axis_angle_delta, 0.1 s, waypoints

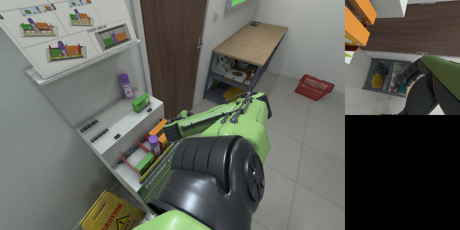R 208 -528 1033, -55 -58 -61, 72 -70 2, 68, tips 15 5 125, 24 88 125, 7 88 126, -10 41 66. Base. Head -62 48. Camera 86 -69 1606, 32 -59 -74, -88 -47 0

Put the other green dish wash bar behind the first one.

position: 7.8 -6.1 0.0; rotation: -0.06 -0.79 0.61 15.1; gripper: 5.4; thumb: 0.0 1.0 0.0; index: 0.0 -0.7 0.0; middle: 0.0 -0.8 -0.1; ring: 0.0 0.0 -0.1
head: 0.1 0.0
